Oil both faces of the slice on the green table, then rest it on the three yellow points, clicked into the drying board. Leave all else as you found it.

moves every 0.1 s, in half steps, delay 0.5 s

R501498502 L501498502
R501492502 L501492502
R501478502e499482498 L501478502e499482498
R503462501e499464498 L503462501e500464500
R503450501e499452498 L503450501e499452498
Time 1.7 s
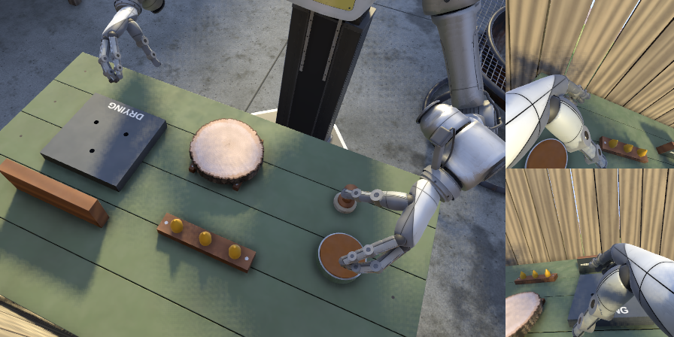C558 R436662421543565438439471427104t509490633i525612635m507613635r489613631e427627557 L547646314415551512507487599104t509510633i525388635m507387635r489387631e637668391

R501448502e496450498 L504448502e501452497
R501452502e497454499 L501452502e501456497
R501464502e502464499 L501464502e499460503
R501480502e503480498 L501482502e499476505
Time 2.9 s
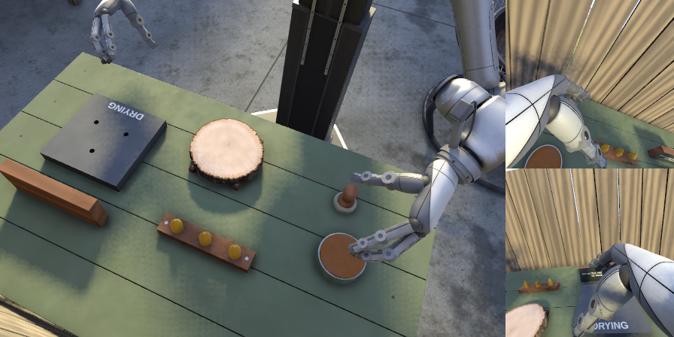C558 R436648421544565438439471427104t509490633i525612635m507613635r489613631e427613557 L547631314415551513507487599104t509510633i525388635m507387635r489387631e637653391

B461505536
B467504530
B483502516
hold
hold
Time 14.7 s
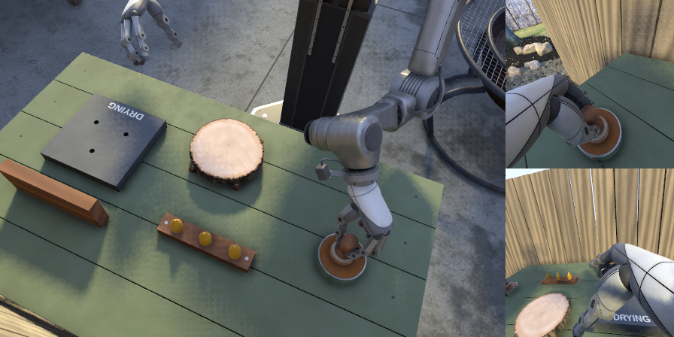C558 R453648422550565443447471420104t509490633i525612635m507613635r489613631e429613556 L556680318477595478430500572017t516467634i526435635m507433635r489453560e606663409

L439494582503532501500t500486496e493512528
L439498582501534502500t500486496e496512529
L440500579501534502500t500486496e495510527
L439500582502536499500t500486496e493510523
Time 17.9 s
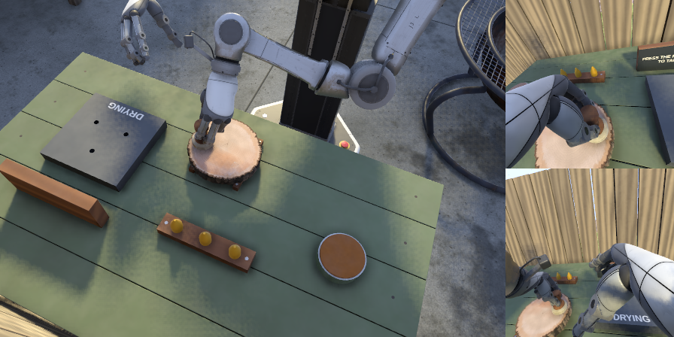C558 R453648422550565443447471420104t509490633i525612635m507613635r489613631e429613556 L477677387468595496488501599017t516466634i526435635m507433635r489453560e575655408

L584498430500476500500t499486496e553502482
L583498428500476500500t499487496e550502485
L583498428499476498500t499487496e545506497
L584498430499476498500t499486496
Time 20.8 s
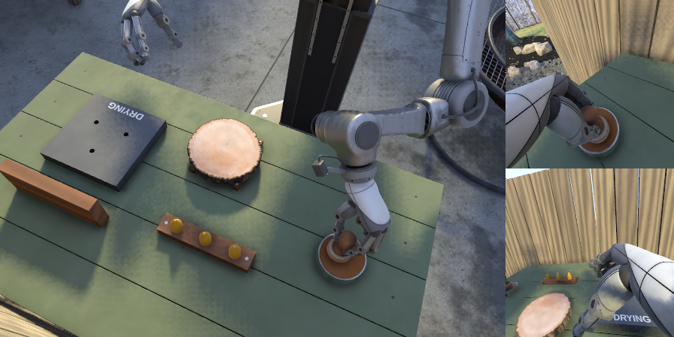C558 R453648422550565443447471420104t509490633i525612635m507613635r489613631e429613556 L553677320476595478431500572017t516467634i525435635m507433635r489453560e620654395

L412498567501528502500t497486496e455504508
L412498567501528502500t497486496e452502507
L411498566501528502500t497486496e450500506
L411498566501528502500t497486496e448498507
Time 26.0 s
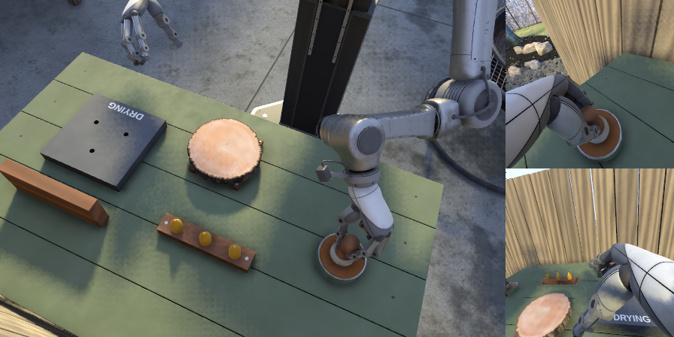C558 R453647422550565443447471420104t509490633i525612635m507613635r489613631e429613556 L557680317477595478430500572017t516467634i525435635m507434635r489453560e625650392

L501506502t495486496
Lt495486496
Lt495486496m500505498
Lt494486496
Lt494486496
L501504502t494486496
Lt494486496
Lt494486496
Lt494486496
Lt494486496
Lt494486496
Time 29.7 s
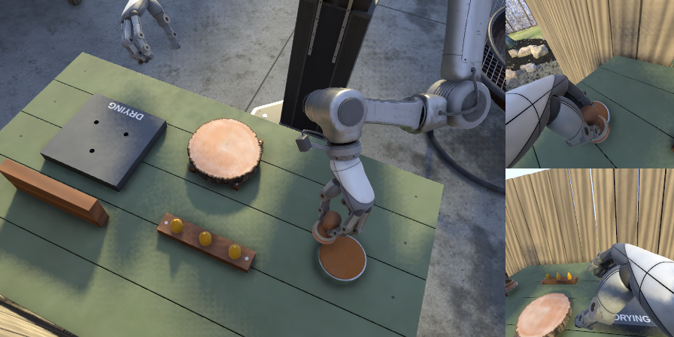C558 R453648422550565443447471420075t511505634i525597635m506597635r489597631e429613556 L542672331475595479437500578017t516467634i526435635m507433635r489453560e616652392

Rt500499500i500499500m500499500 L423498576500530500500t494487496e458504509
Rt501514498i500493499m500496499 L423498576500530500500t494487496e455502508
Rt500501500i500499500m500499500 L423498576503530501500t494487496e455500508
Rt500504500i500497500m500498500 L423498576503530501500t494487496e452500507
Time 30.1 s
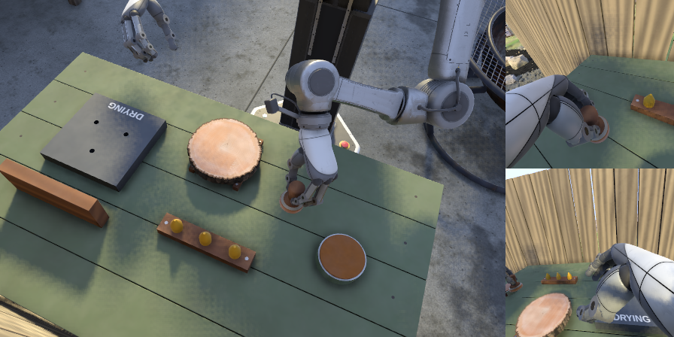C558 R453647422550565443447471420054t513516634i525586635m506586635r489586631e429613556 L527672345472595484453501588017t516467634i526435635m507433635r489453560e611653393

Rt499496501i500502501m500501501 L423498576501530502500t494487496e451498508
L424500578501530502500t494487496e450496510
L425500575501530502500t494487496e448494511
L429506571500522500500t494487496e446496516
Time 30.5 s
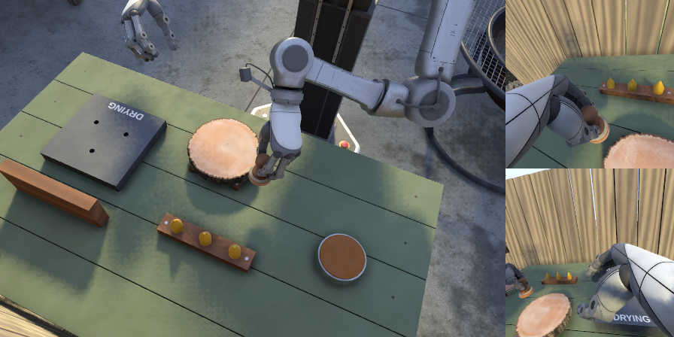C558 R453648422550565443447471420046t514520634i525582635m506583635r489582631e429613556 L510672361469595490473501596017t516467634i526435635m507433635r489453560e602654395

L437516565500512500500t494487496e445500524
L452522549501506502500t494487496
L473526528t494487496
L506520522t494487496m500506497
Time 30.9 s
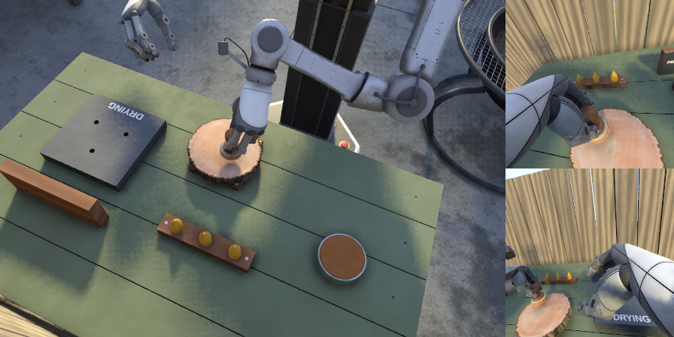C558 R453647422550565443447471420045t514521634i525581636m506582636r489582631e429613556 L491672380468595499497500600017t516467634i526435635m507433636r489453560e588654398

L535508532t494487496
L559500536t494487496e540520510
L571500529t494487496e553518504
L576500511t494487496e561514498
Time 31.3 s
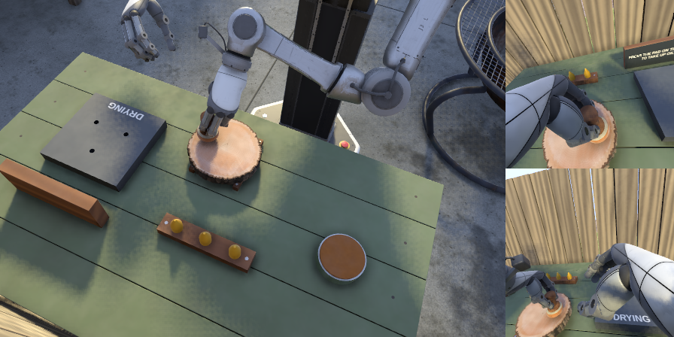C558 R453648422550565443447471420045t514520634i525581636m506582636r489582631e429613556 L479675391468595501506500600017t516467634i526435635m507433636r489453560e580654402

L578500492t494487496e567510493
L573502472t494487496e568504484
L564500457t494487496e565496478
L549500444t494487496e554488475
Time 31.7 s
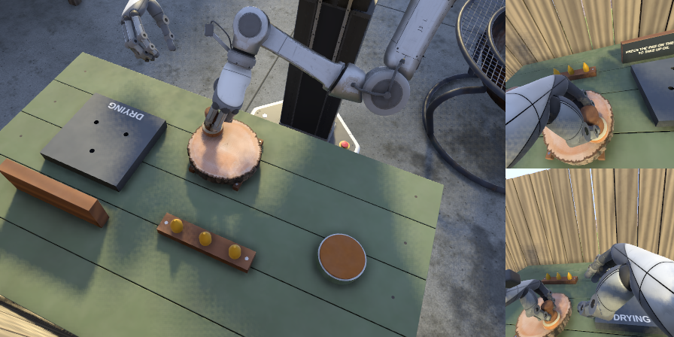C558 R453647422550565443447471420045t514520634i525581636m506582636r489582631e429613556 L486677398467595502506500600017t516467634i526435635m507433635r489453560e588658405

L535500433t494487496e544482471
L514500427t494487496e525478468
L498500424t494486496e507476468
L479500431t494486496m500505499e486478471
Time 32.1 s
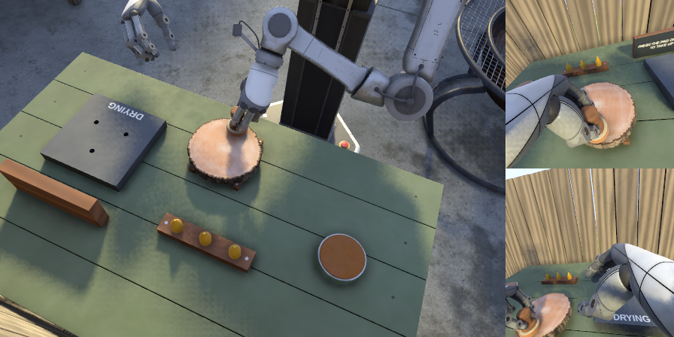C558 R453648422550565443447471420045t514520634i525581636m506582636r489582631e429613556 L499678396467595502506500600017t516467634i526435635m507433635r489453560e599660403

L462500438t494486496e468480475
L447500452t494486496e453482480
L436500466t494486496e440482486
L433498494t494486496e435488497
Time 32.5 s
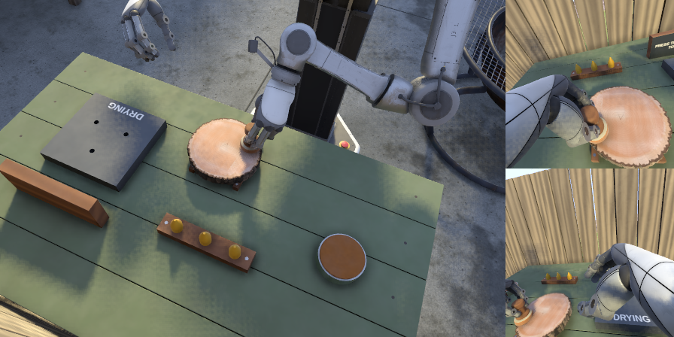C558 R453647422550565443447471420045t514520634i525581636m506582636r489582631e429613556 L506678380468595502506500600017t516467634i526435635m507434635r489453560e609655395

L437500525t494486496m500506498e434496511
L450500545t494487496
L469498552t494487496
L491498553t494487496
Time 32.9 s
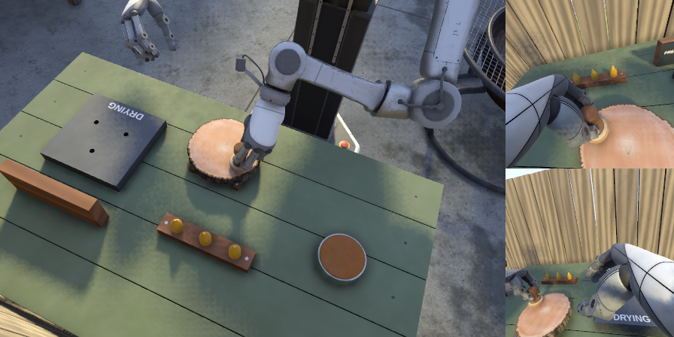C558 R453648422550565443447471420045t514520634i525581636m506582636r489582631e429613556 L499678369468595502506500600017t516467634i526435635m507433635r489453560e603652392

L508500554t494487496
L519500551t494487496e506514517
L524500551t494487496e509514515
L533500538t494487496e518514511
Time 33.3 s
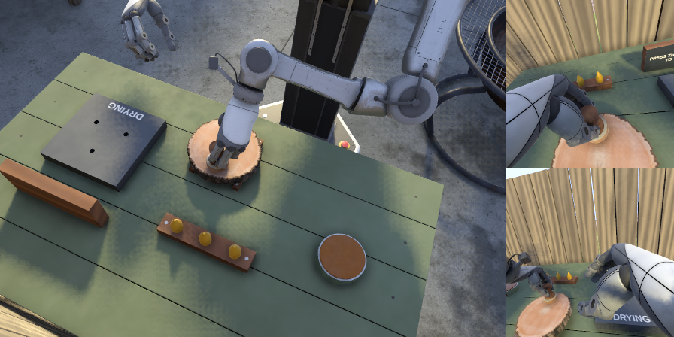C558 R453648422550565443447471420045t514520634i525581636m506582636r489582631e429613556 L486678372468595502506500600017t516467634i526435635m507433635r489453560e590650393

L545500521t494487496e534512506
L547500496t494487496e540504495
L540500472t494487496
L522500457t494487496
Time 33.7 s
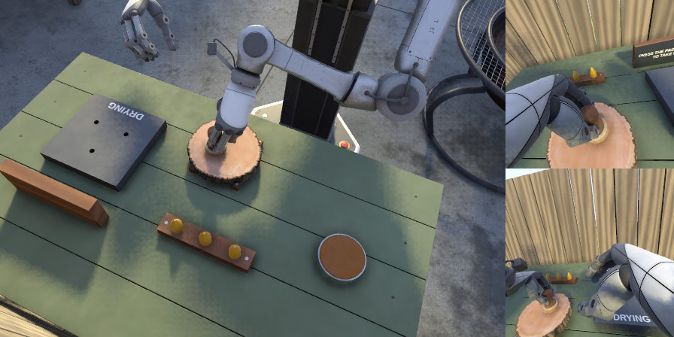C558 R453648422550565443447471420045t514520634i525581636m506582636r489582631e429613556 L486678383468595502506500600017t516467634i526435635m508433635r489453560e589653397

L499500452t495488496m499505498
L479500455t495489497i499505498
L469498462t495489497m500504498e474482481
L474500472t496487496m500505498
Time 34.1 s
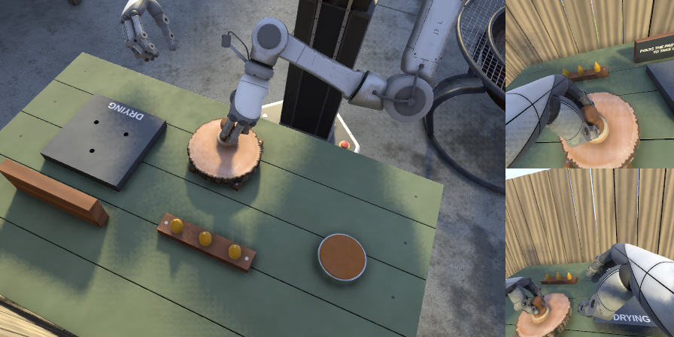C558 R453647422550565443447471420045t514520634i525581636m506582636r489582631e429613556 L493678387468595502506500600017t516467634i526435635m508433635r489453560e595656398

L490502487t496486496
Lt496486496i499506498
Lt496486496
L503502501t496486496
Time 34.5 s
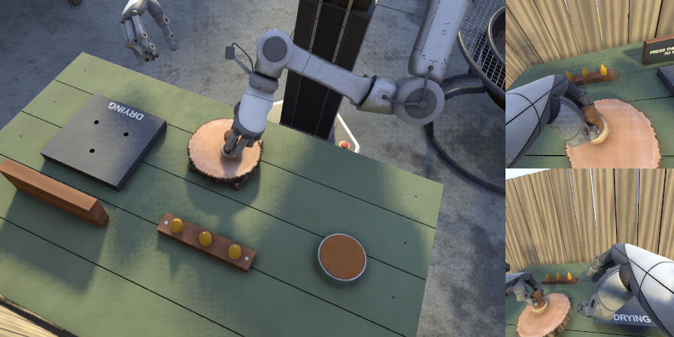C558 R453648422550565443447471420045t514520634i525581636m506582636r489582631e429613556 L494678378468595502506500600017t516468634i526436635m507434635r489453560e597654395

Lt496486496
Lt496486496
Lt496486496
Lt496486496
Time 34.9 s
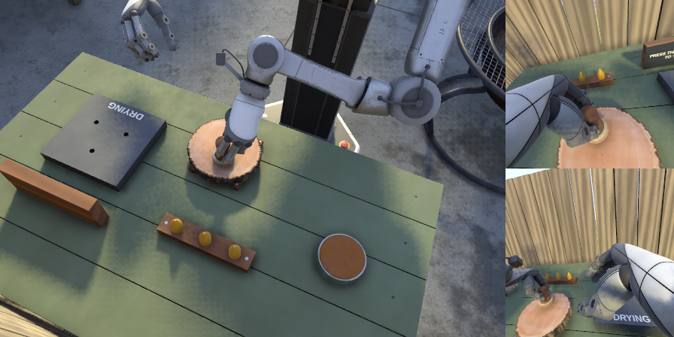C558 R453648422550565443447471420045t514520634i525581636m506582636r489582631e429613556 L490678374468595502506500600017t516467634i526436635m507434635r489453560e594652393

R504496500 Lt496486496
Lt496486496
Lt496486496
Lt496486496
Lt496486496
R503500501 Lt496486496
R503506501501500502500 Lt496486496
R503520501502502508500 Lt496486496
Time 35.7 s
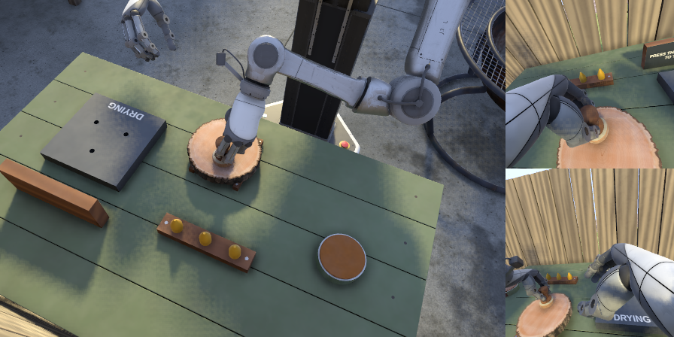C558 R453647422550565443447471420045t514520634i525581636m506582636r489582631e429613556 L490678374468595502506500600017t516467634i526436635m507434635r489453560e594652393

R504538500505506515500e503518492 Lt495486496
R508556498506508522500e503526483 Lt495486496
R514568496505508531500e505536478 Lt495486496
R520576495504508536500e508544474 Lt495486496
R529574495502508541500e509548467 Lt495486496
R544568495496506544500e509550463 Lt495486496
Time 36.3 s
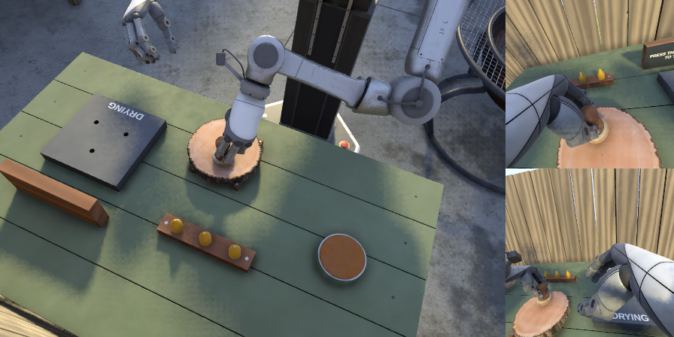C558 R453651422547568443447470421045t514520634i525581636m506582636r489582631e429614556 L490678374468595502506500600017t516467634i526436635m507434635r489453560e594652393

R557556495490502544500e509550458 Lt495486496
R571544496484498545500e508548456 Lt495486496
R585528498478494543500e509546454 Lt495486496
R594510502474490539500e509542454 Lt495486496
